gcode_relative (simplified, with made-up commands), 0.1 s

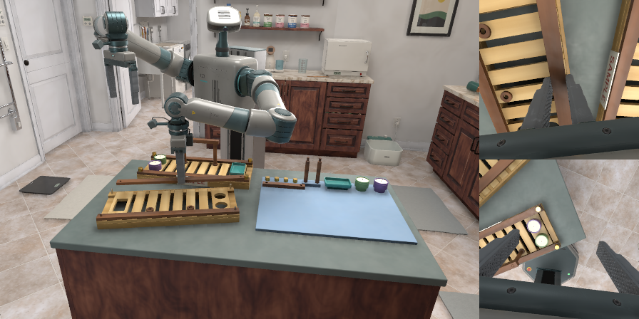R 604 1 317, 0 0 -100, 0 -100 0, 128. L 609 304 88, -1 0 -100, -70 -71 1, 23. Base. Camera 1325 1126 636, -72 -57 -40, -63 78 2

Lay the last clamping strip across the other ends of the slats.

T2 G91 G1 X3.4 Y-3.9 Z-3.7 A0.0 B0.0 C0.0 S0.0
